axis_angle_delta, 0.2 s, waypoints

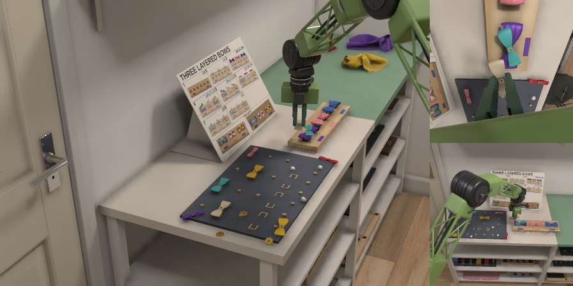R 935 -182 78, 0 0 -100, -75 -66 0, 15. Base. Camera -326 1056 910, 72 -52 -45, -60 -80 -3

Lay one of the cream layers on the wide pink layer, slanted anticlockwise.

position: 1.5 -4.8 0.5; rotation: -0.18 -0.06 0.98 2.3; gripper: 0.0
base: 0.0 0.0 0.0
